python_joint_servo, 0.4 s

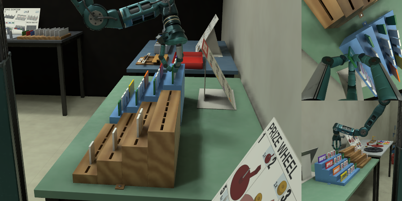R joints 4 26 81 -38 -94 -112, 536 -101 210, 1 0 -100, -18 98 0, 9, tips 0 -13 152, 10 6 151, -11 7 152. Torso joints 844. Base. Camera 143 -1437 519, 21 93 -30, 97 -22 -1
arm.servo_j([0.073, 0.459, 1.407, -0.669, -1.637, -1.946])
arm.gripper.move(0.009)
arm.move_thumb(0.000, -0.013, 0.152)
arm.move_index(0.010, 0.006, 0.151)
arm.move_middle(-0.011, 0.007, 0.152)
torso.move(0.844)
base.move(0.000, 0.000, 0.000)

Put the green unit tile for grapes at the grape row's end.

arm.servo_j([0.073, 0.455, 1.376, -0.668, -1.609, -1.924])
arm.gripper.move(0.012)
arm.move_thumb(0.000, -0.014, 0.152)
arm.move_index(0.012, 0.007, 0.151)
arm.move_middle(-0.013, 0.008, 0.151)
